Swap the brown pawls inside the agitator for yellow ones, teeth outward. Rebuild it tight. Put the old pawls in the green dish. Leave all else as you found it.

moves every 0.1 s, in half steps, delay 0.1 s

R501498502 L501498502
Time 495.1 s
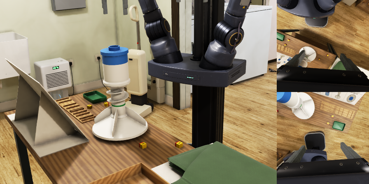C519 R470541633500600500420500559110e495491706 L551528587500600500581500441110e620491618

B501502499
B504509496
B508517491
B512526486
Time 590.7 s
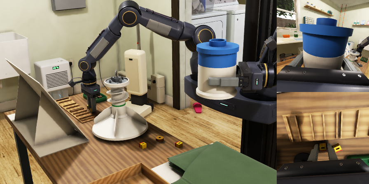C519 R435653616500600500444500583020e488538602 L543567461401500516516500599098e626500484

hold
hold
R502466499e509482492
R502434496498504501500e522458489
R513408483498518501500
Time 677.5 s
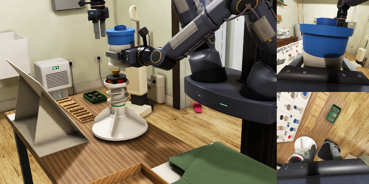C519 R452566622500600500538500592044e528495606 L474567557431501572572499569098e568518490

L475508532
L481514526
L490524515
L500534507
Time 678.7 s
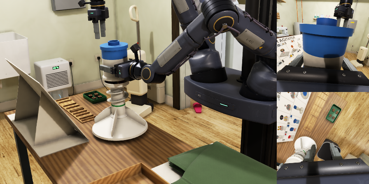C519 R452566622500600500538500592044e528495606 L468583565431501572572500569098e558529492

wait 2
R505498497 L505496497
L504496495
hold
L503498498
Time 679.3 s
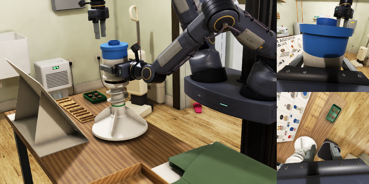C519 R452566622500600500538500592044e528495606 L468582564431501572572500569098e558529491

hold
hold
L503500501
L503504501
L502508499
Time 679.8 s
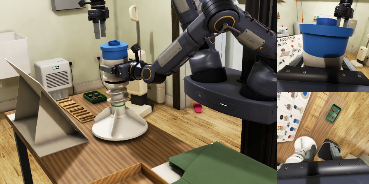C519 R452566622500600500538500592044e528495606 L468583564431501572572500569098e558529491

L503508498
L503508498e493506504
L504506500e494504506
L503506501
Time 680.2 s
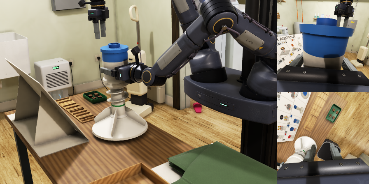C519 R452566622500600500538500592044e528495606 L468585564431501572572500569098e557530492

L503508501
hold
hold
hold
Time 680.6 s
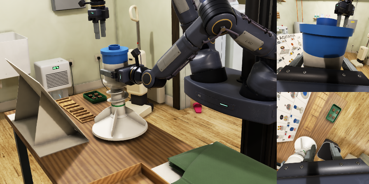C519 R452566622500600500538500592044e528495606 L468587564431501572572500569098e556531492

L504502500
L504508500
L502510499
L502512499
L503518501
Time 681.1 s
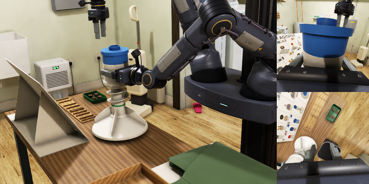C519 R452565622500600500538500592044e528495606 L468587564431500572572500569098e556532492

L502520499
L503510498
L504500500
L504494500
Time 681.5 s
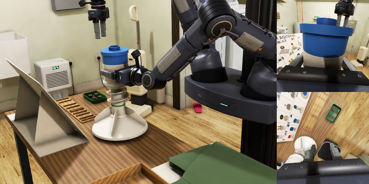C519 R452566622500600500538500592044e528495606 L468588564431500572572500569098e556532492

L504490500
L504486500
L504486500
hold
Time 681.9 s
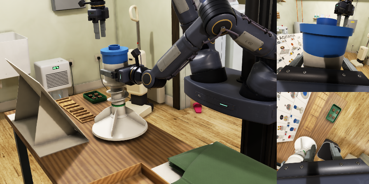C519 R452566622500600500538500592044e528495606 L468586564431501572572500569098e556531492

hold
L502496499
L502500499
L504502500
L504506500500500500512
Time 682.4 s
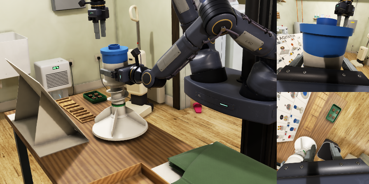C519 R452566622500600500538500592044e529495606 L468587564431501572572500569098e556531492

hold
hold
hold
hold
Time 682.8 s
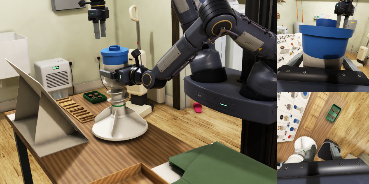C519 R452566622500600500538500592044e528495606 L468587564431500572572499569110e556532492

hold
L505500497
L517500482
L533500466
L543496455
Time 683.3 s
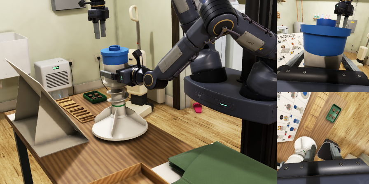C519 R452566622500600500538500592044e528495606 L471588561431501572572499569110e558531489

L548494452
L555490448
L558484441
L563480434
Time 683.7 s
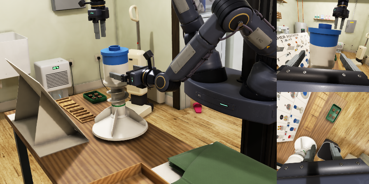C519 R452566622500600500538500592044e528495606 L482586549431501572572499569110e568526482

L567480433e558466476
L567480433
L562480437
L539486460
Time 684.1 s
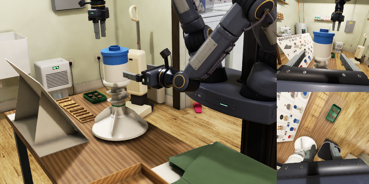C519 R452566622500600500538500592044e528495606 L496582535431501572572499569110e581518477

L515494486
hold
hold
hold
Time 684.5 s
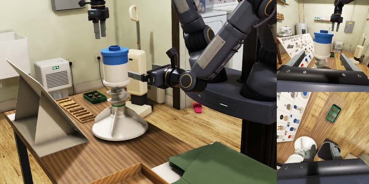C519 R452566622500600500538500592044e528495606 L497581533431501572572499569110e582518477

hold
hold
hold
hold
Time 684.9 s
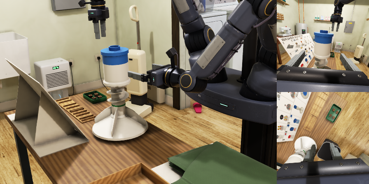C519 R452566622500600500538500592044e528495606 L497581533431500572572499569110e582518477

hold
hold
hold
hold
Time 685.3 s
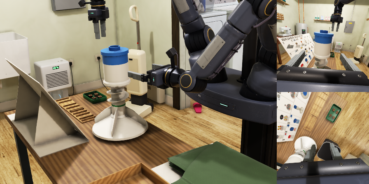C519 R452566622500600500538500592044e528495606 L497581533431500572572499569110e582518477

done
